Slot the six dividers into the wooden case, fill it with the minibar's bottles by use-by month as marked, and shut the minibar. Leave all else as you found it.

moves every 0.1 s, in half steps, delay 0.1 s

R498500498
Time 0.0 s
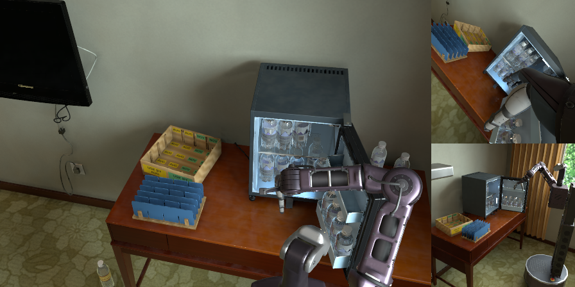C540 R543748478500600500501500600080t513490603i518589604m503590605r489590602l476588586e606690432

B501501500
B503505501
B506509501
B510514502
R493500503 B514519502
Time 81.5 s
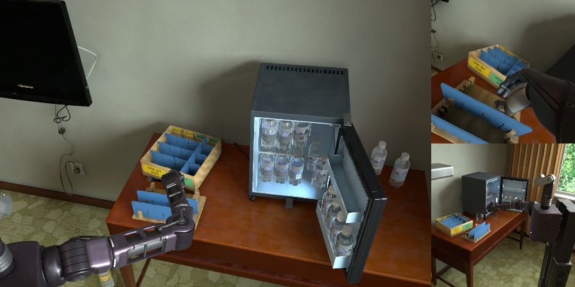C540 R446811553471594516527492596013t512527604i520552605m505552605r491534555l482532550e465761458

R503534494
R503546494
R503544494
R503540494
R500532498
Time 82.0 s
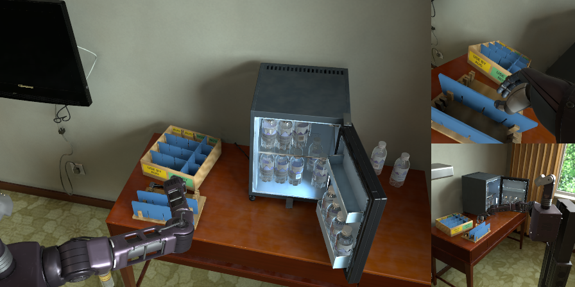C540 R447820552471594515527493596013t512527604i520552605m505552605r491534555l482532550e464766458

R498528500
R496524499
R498514498500500500500
hold
R498500498
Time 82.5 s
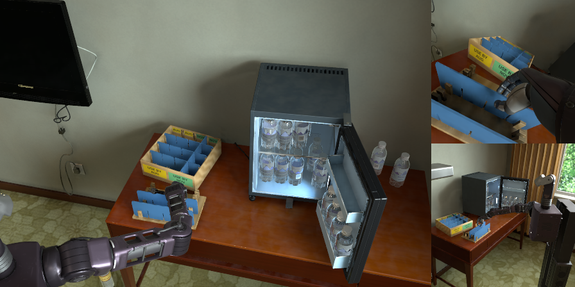C540 R447826552471594515527493596013t512527604i520552605m505552605r491534555l482532550e462769458

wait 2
R498498500t500504500i500496500m500496500
hold
R498498500t500504500i500495500m500496500
Rt500504500i500495500m500496500
Ri500495500m500496500
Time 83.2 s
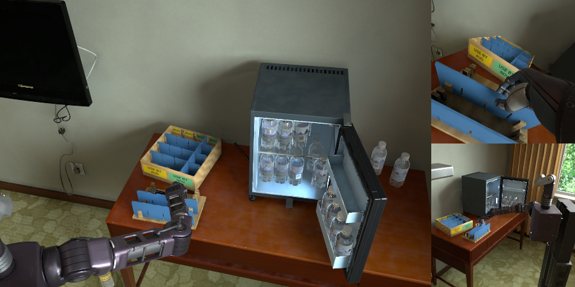C540 R447826552471594515527493596004t512531604i520547605m505548605r491534555l482532550e462769458

Rt500504500i500495500m500495500
Rt500501500i499499500m500499500
Rt501505498i498497498m500498498r500500499l500501499
Rt501510496i498495497m500496497r500500497l501500498
Rt502511495i499494497m500495497l501500498
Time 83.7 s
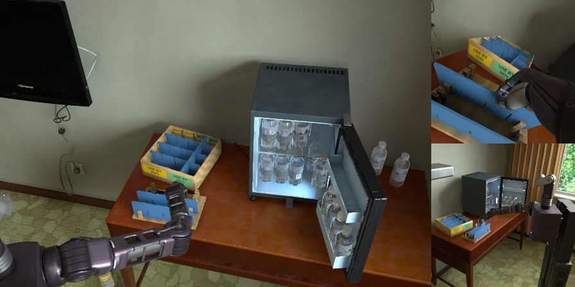C540 R447826552471594515527493596000t512533604i520545605m505545605r491534555l482533550e462769458

Rt501510496l501500498
Rr500500498l501500498
Rr500500498l501500498
Rr500500498l500500498
hold
Rr500500498l500500498
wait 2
R498480498m499495498r500501498l500501499
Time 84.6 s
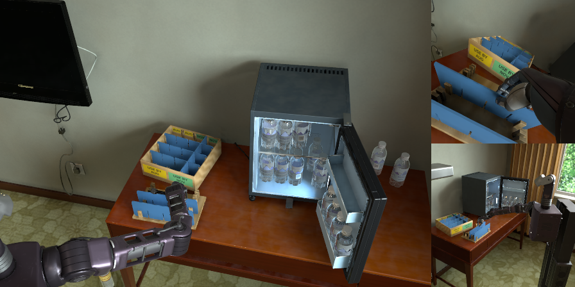C540 R447826552471594515527493596000t513533604i520545605m506545605r492534549l482533544e462769458

R498458498
R498444498
R498438498
R498428500
R498414500
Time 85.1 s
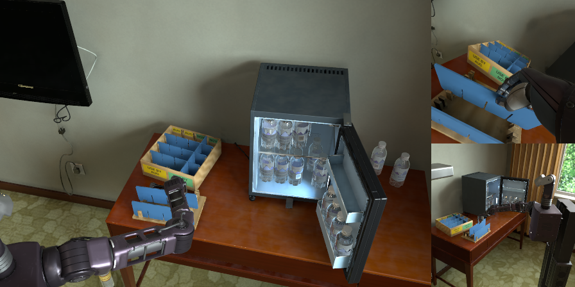C540 R447813552471594516527492596000t512533604i520544605m505545605r492535548l482534544e466762457

R498408500500502500500
R498412500500506500500
R502446502500516500500
R503480505500524502500
R503498507500524502500
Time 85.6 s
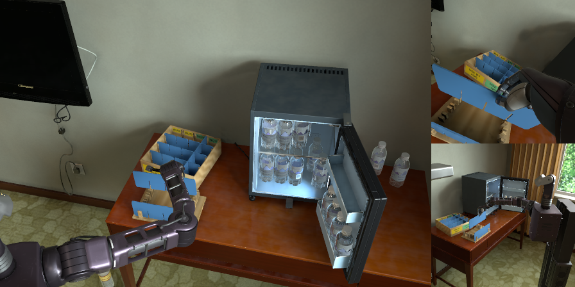C540 R448797553472594518537493593000t512533604i520544605m505545605r492535548l482534544e468756457

R501500504502518500500
R500500502
hold
hold
hold
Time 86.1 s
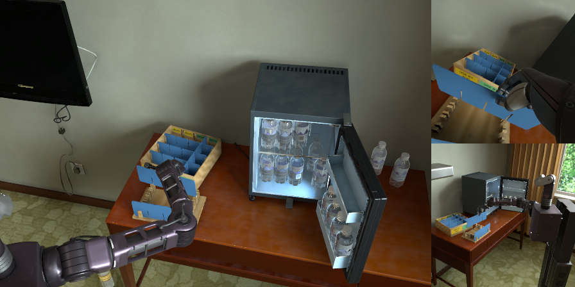C540 R448797554474594521544492589000t512533604i520544605m505545605r492535548l482534544e467757458

hold
hold
R496500497
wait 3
B502500501
B508501502
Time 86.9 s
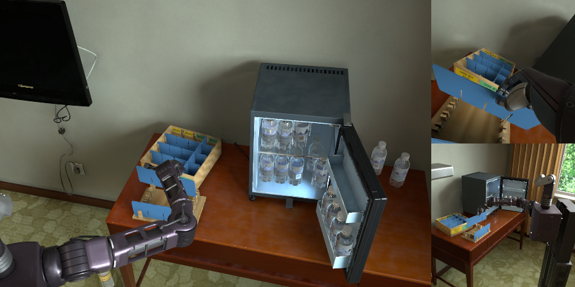C540 R448797554474594521544492589000t512533604i520544605m505545605r492535548l482534544e467757458

B518503504
B527504507
B535506509
B542507511
B550508512
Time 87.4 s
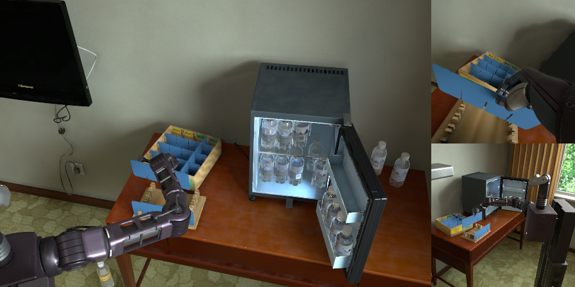C540 R436797570473594521541492591000t512533604i520544605m505545605r492535548l482534544e458757475

B556509514
B559510515
B564510516
B566510517
B567511517
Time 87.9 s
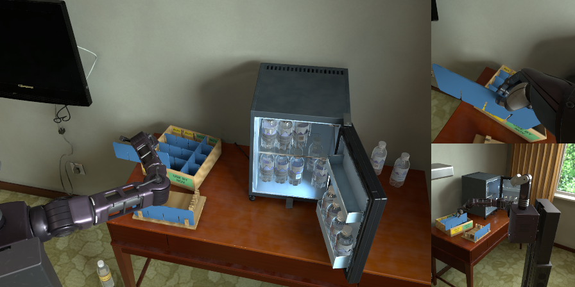C540 R410797604472594519536492593000t512533604i520544605m505545605r492535548l482534544e437757510

B565511517
B564511517
B561510516
B557509514
B551508513
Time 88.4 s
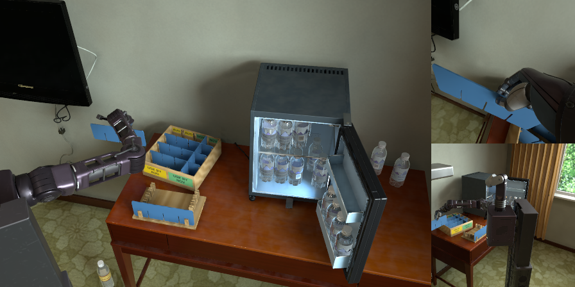C540 R380797638471594517530492595000t512533604i520544605m505545605r492535548l482534544e413757546

B544507511
B538506509
B530505507
Rm500494497r500501499l500501499 B520503506
B512502503
